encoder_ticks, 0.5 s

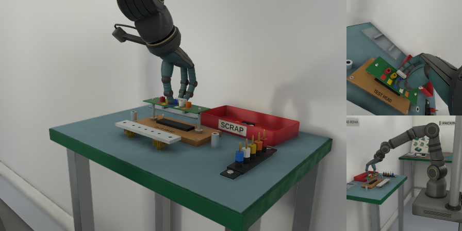R joints 26 4 39 114 -21 28 33, 501 84 73, 1 5 -100, 100 -8 1, 23, tips 13 21 104, 20 57 106, 6 57 105. Torso joints 386. Base. Camera 39 -319 206, 72 64 -27, 67 -74 0
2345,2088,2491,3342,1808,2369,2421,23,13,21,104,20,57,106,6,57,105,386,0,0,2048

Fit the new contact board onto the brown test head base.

2341,2095,2487,3351,1788,2356,2439,8,13,29,103,20,53,105,6,53,104,386,0,0,2048
